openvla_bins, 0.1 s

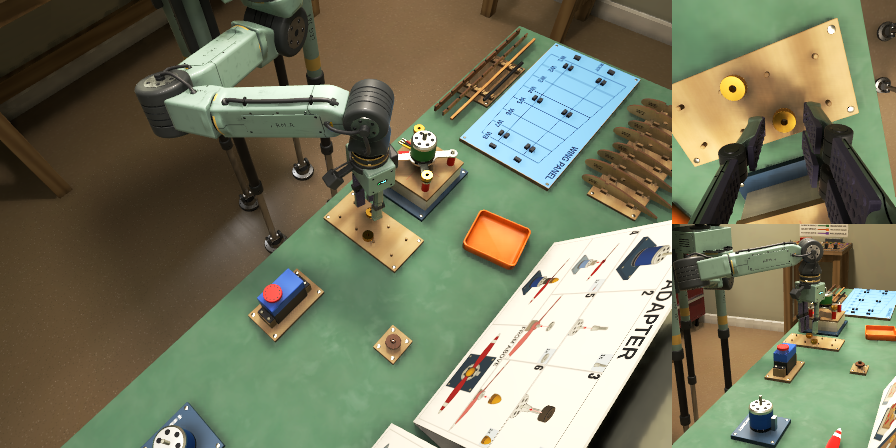R 67 -38 893, 8 52 85, -44 -75 50, 32. Camera 1648, -8 -53 -85

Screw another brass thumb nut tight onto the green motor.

128 130 132 128 128 128 32
